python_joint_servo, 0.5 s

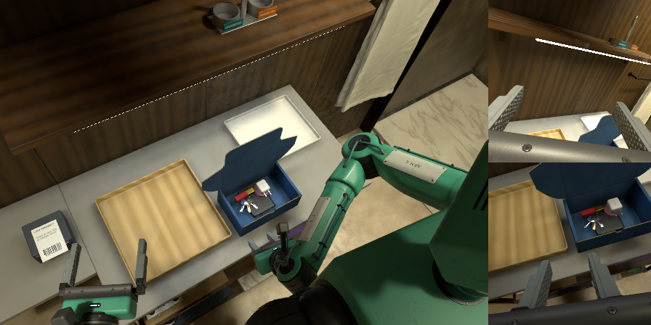R joints 58 -6 -111 114 15 -114 -62, 342 123 257, 71 0 -71, 1 -100 0, 45. L joints -15 20 70 140 -81 75 -21, 346 469 566, 93 -37 -7, -35 -93 13, 110. Torso joints 901. Base. Camera 54 399 1286, 44 -28 -85, -41 -91 9
right.servo_j([1.006, -0.097, -1.944, 1.993, 0.257, -1.981, -1.085])
right.gripper.move(0.045)
left.servo_j([-0.260, 0.351, 1.215, 2.441, -1.422, 1.317, -0.360])
left.gripper.move(0.110)
torso.move(0.901)
base.move(0.000, 0.000, 0.000)

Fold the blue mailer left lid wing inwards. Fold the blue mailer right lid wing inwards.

right.servo_j([1.004, -0.105, -1.944, 1.986, 0.258, -1.984, -1.086])
left.servo_j([-0.260, 0.350, 1.222, 2.431, -1.415, 1.321, -0.367])
base.move(0.000, -0.001, 0.000)
